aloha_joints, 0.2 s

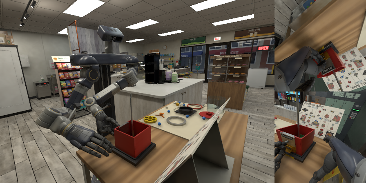R joints 90 39 -56 86 84 -77 -28, 455 -396 974, 17 50 -85, 96 11 26, 96, tips 15 -33 110, 21 126 110, 4 127 112, -12 127 108, -30 122 87. L joints -54 81 -115 49 44 -89 -58, 402 -258 986, 99 6 9, -9 3 100, 8, tips 15 -35 124, 23 -58 125, 6 -58 125, -10 -43 56, -22 -42 51. Torso joints 632. Base. Camera 895 -628 1314, -66 72 -22, 74 67 -4
[-0.949, 1.406, -2.009, 0.859, 0.773, -1.554, -1.016, 0.08, 0.015, -0.035, 0.124, 0.023, -0.058, 0.125, 0.006, -0.058, 0.125, -0.010, -0.043, 0.056, -0.022, -0.042, 0.051, 1.578, 0.678, -0.984, 1.503, 1.465, -1.349, -0.491, 1.00, 0.015, -0.033, 0.110, 0.021, 0.126, 0.110, 0.004, 0.127, 0.112, -0.012, 0.127, 0.108, -0.030, 0.122, 0.087, 0.632, 0.000, 0.000, 0.000]

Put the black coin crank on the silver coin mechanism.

[-0.936, 1.418, -2.035, 0.857, 0.790, -1.531, -1.019, 0.00, 0.017, -0.047, 0.120, 0.022, -0.051, 0.122, 0.005, -0.053, 0.122, -0.010, -0.043, 0.056, -0.022, -0.042, 0.051, 1.577, 0.680, -0.983, 1.504, 1.465, -1.350, -0.489, 1.00, 0.015, -0.033, 0.109, 0.021, 0.126, 0.110, 0.004, 0.127, 0.112, -0.012, 0.127, 0.108, -0.030, 0.122, 0.087, 0.632, 0.000, 0.000, 0.000]
